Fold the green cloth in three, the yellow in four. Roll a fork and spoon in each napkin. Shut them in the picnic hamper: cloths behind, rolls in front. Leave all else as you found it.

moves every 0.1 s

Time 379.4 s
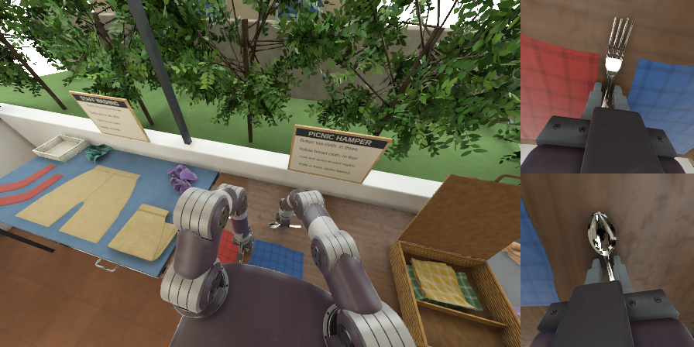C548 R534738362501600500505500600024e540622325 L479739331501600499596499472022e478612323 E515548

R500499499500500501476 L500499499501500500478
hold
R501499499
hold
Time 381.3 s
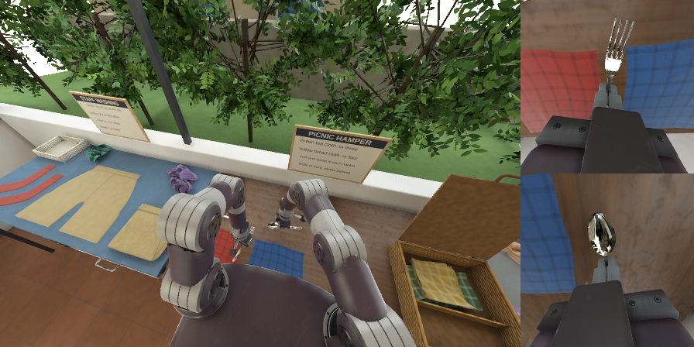C548 R532726354500600501508499600006e537606324 L478726330501600500586499448007e476599322 E515548

R493495471499503500500 L496492498500519501500
R493497473499502500500 L496494498500518501500
R493499474500502500500 L496495498500518500500
R493500474500503500500 L496496497500519500500
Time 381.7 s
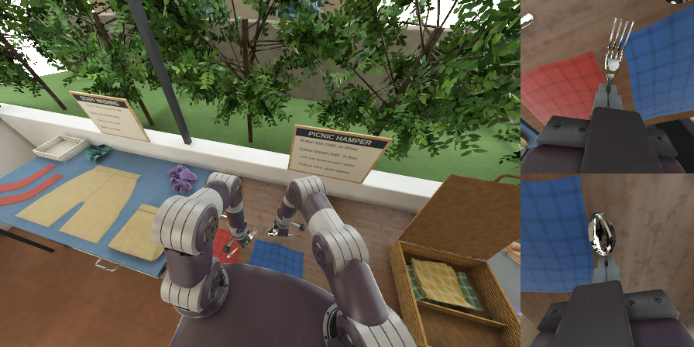C548 R528725343500600500512500599006e533602322 L477723330500600500568500427007e475596321 E515548

R492502473500503500500 L496496497500519500500
R492502474500502500500 L496496498501519500500
R492502475500502500500 L496497498500518500500
R493503477500503500500 L497498497500518501500
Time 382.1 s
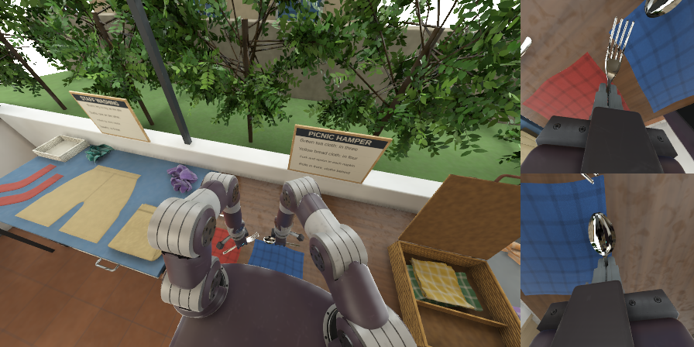C548 R525726332500600500516500599006e529601320 L475722329501600500546500411007e473595321 E515548

R494504478 L499499497500519501500
R495504480500502500500 L500499497501519500500
R495506481 L501500496500519500500
R495508482500502500500 L501500496500519500500
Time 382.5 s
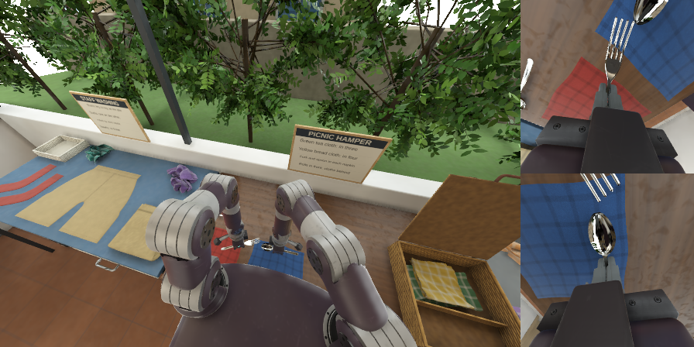C548 R522728324500600500519500598006e524602318 L474722328500600500519500402007e473595319 E515548

R495509484 L501501496500518500500
R496509487500501500500 L502501497501518500500
R498509491500501500500 L503501496500517500500
R499509494 L503501496500515500500
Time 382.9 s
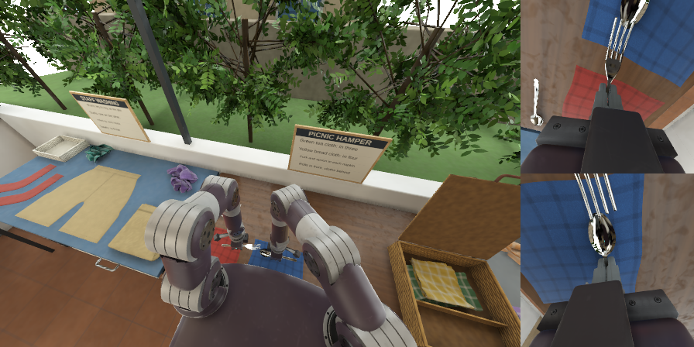C548 R520732319500600500521500598006e521606317 L475723327500600500493500400007e474596318 E515548

R500510497 L503501497500512500500
R500510498 L503501498500510500500
R500508498 L502500497500508500500
R500506498 L502500498500507500500
